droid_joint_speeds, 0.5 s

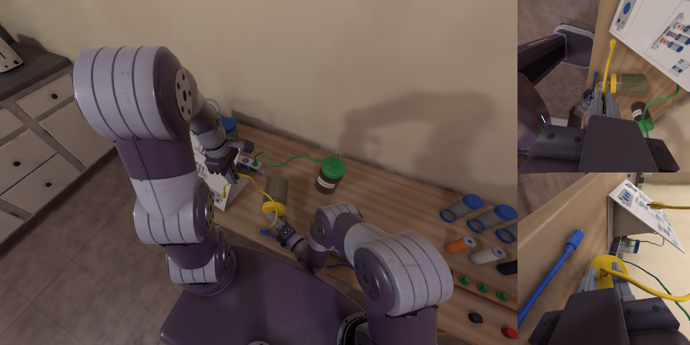R joints -38 43 79 67 -21 -83 -109, 337 125 48, 49 82 -29, -8 37 93, 30. L joints 27 8 0 135 18 44 53, 306 260 283, 2 -23 -97, 100 7 0, 9. Torso joints 802. Base. Camera 8 33 827, 53 25 -81, 42 -91 0

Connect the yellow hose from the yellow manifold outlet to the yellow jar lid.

[-0.03, 0.02, -0.02, -0.03, 0.03, 0.02, 0.01, 0.68, 0.00, 0.00, 0.00, 0.00, 0.00, 0.00, 0.00, 0.93, 0.000, 0.000, 0.000, 0.000]
